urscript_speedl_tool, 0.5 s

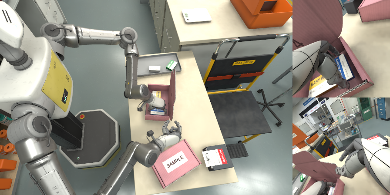R 134 776 281, 11 47 88, 99 0 -13, 12, tips 15 31 134, 17 70 135, 6 47 80, -11 44 72. L 75 945 417, -1 100 0, -100 -1 8, 63, tips 10 3 134, 17 -105 136, 7 -48 68, -11 -47 61. Base. Camera 1728, 0 88 48, 100 0 0

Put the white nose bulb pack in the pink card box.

speedl(in_tool([0.000, 0.000, 0.000, 0.00, 0.00, 0.00]), a=5) # right
rq_move(225) # right
set_thumb([0.000, 0.000, 0.000]) # right
set_index([0.000, 0.000, 0.000]) # right
set_middle([0.000, 0.000, 0.000]) # right
set_ring([0.000, 0.000, 0.000]) # right
speedl(in_tool([-0.001, 0.000, -0.097, 0.00, 0.00, 0.00]), a=5) # left
rq_move(96) # left
set_thumb([0.000, 0.000, 0.000]) # left
set_index([-0.002, -0.002, 0.000]) # left
set_middle([0.000, 0.001, 0.019]) # left
set_ring([0.000, 0.005, 0.017]) # left
set_base([0.000, 0.000, 0.000])
